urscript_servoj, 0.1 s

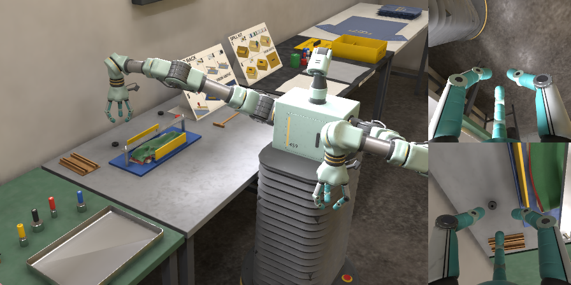R joints 129 42 102 43 10 104 25, 312 -760 963, 1 -1 -100, 74 67 0, 50, tips 0 -37 147, 27 16 147, -27 16 147. L joints 112 48 -87 116 -112 126 117, 405 220 971, 0 0 -100, 0 100 0, 31, tips 0 23 147, 20 -12 147, -21 -12 146. Torso joints 218. Base. Camera 1580 598 1822, -73 -50 -48, -57 82 0
servoj([2.2466, 0.7386, 1.7871, 0.7485, 0.1781, 1.8142, 0.4281]) # right
rq_move(165) # right
set_thumb([0.000, -0.037, 0.147]) # right
set_index([0.027, 0.016, 0.147]) # right
set_middle([-0.027, 0.016, 0.147]) # right
servoj([1.9591, 0.8375, -1.5130, 2.0318, -1.9558, 2.1941, 2.0408]) # left
rq_move(199) # left
set_thumb([0.000, 0.023, 0.147]) # left
set_index([0.020, -0.012, 0.147]) # left
set_middle([-0.021, -0.012, 0.146]) # left
set_torso([0.218])
set_base([0.000, 0.000, 0.0000])

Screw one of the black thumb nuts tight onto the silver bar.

servoj([2.2505, 0.8210, 1.8805, 0.5855, 0.0940, 1.8120, 0.0684]) # right
rq_move(187) # right
set_thumb([0.000, -0.031, 0.145]) # right
set_index([0.017, 0.010, 0.144]) # right
set_middle([-0.017, 0.010, 0.144]) # right
servoj([1.9591, 0.8384, -1.5137, 2.0316, -1.9562, 2.1943, 2.0396]) # left
rq_move(198) # left
set_middle([-0.021, -0.012, 0.147]) # left
set_base([0.000, 0.000, -0.0002])
